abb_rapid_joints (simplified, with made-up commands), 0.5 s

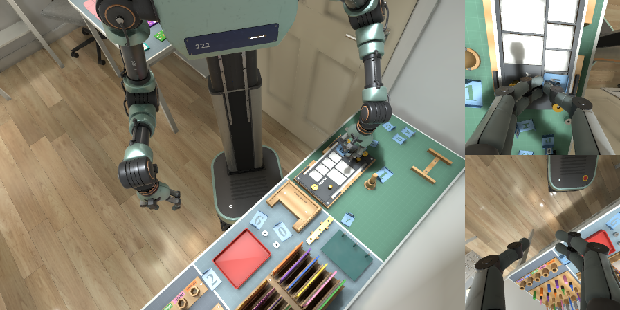R joints -5 11 114 12 -109 -85, 381 -280 202, 0 0 -100, 0 100 0, 41, tips 0 -30 145, 12 28 147, -12 28 147. L joints -36 37 99 41 -62 39, 210 390 49, -1 -12 -99, -81 -58 7, 0, tips 0 9 146, 12 -7 147, -12 -7 147. Torso joints 910. Base. Camera 738 -23 1069, -50 -2 -87, 12 99 -10
T_ROB_R: MoveAbsJ [-5.0,11.2,114.1,11.7,-108.7,-85.2], v10, fine, tool0;
T_ROB_R: g_MoveTo 40.7;
T_ROB_R: Set_thumb [0.0,-29.5,145.5];
T_ROB_R: Set_index [11.5,28.3,146.6];
T_ROB_R: Set_middle [-11.5,28.3,146.6];
T_ROB_L: MoveAbsJ [-35.8,36.7,99.2,41.0,-61.5,38.6], v10, fine, tool0;
T_ROB_L: g_MoveTo 0.0;
T_ROB_L: Set_thumb [0.0,8.6,145.7];
T_ROB_L: Set_index [11.5,-6.7,146.6];
T_ROB_L: Set_middle [-11.5,-6.6,147.1];
Set_torso [910.5];
Set_base [0.0,0.0,0.0];

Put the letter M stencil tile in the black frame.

T_ROB_R: MoveAbsJ [-5.0,11.1,114.1,11.6,-108.7,-85.2], v10, fine, tool0;
T_ROB_R: g_MoveTo 41.5;
T_ROB_R: Set_index [11.5,28.5,147.0];
T_ROB_R: Set_middle [-11.5,28.5,147.0];
T_ROB_L: MoveAbsJ [-38.1,29.9,103.3,22.8,-60.2,45.0], v150, fine, tool0;
T_ROB_L: g_MoveTo 0.1;
T_ROB_L: Set_thumb [0.0,4.2,144.1];
T_ROB_L: Set_index [11.5,-3.9,145.2];
T_ROB_L: Set_middle [-11.5,-3.2,145.5];
Set_base [0.1,0.0,0.0];
